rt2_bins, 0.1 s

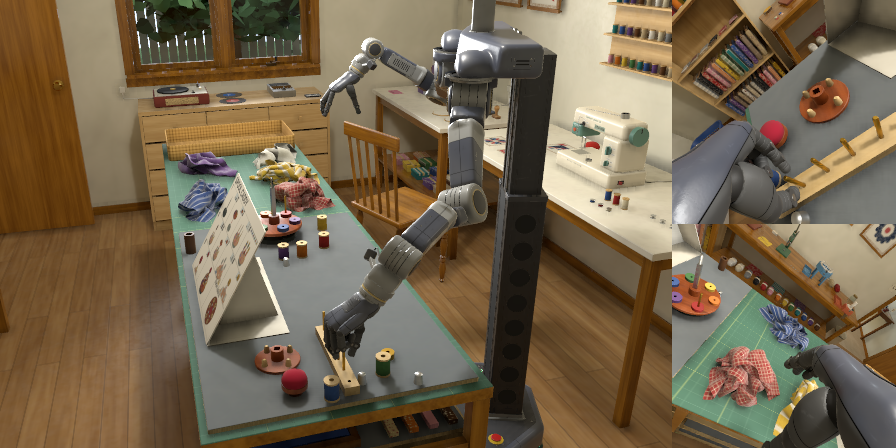R 440 -363 318, 0 0 -100, 97 26 0, 96, tips 15 -12 123, 21 106 124, 4 106 125, -13 107 122, -28 104 102. L 373 721 76, 0 0 -100, -94 -33 0, 8, tips 15 -30 124, 15 -63 126, 6 -44 74, -10 -41 66, -21 -39 59. Base. Camera 300 1837 841, 7 -92 -39, -100 -7 -2

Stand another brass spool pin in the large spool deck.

0 128 128 128 128 128 128 0 128 128 128 128 128 128 128 128 128 128 128 128 128 128 128 128 128 128 128 128 128 245 128 124 128 129 133 127 128 128 128 128 128 128 128 128 128 128 128 128
